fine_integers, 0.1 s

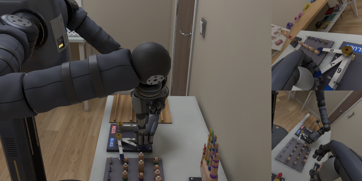R 432 -401 333, 0 0 -100, 0 100 0, 30, tips 15 25 124, 24 69 126, 6 70 126, -10 40 66, -22 39 59. L 421 -98 28, -4 -8 -100, 42 90 -8, 5, tips 15 -32 124, 16 -61 126, 6 -43 74, -10 -40 66, -21 -39 60. Camera 449 -951 699, -5 89 -45, 100 6 0
43243,-40068,33258,21,-31411,-22,2968,1481,2487,12398,2374,6944,12586,642,6967,12561,-1006,4018,6601,-2168,3936,5940,42124,-9837,2783,-6701,-30468,1289,501,1521,-3202,12431,1555,-6079,12568,608,-4329,7414,-978,-4019,6617,-2083,-3917,5976

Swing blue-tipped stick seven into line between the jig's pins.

43240,-40066,33259,23,-31411,-21,2972,1494,2535,12400,2369,6897,12537,637,6917,12513,-960,4023,6619,-2149,3943,5935,42133,-9842,2924,-6700,-30469,1285,185,1517,-3494,12329,1556,-5786,12464,608,-4329,7164,-978,-4019,6367,-2083,-3917,5776
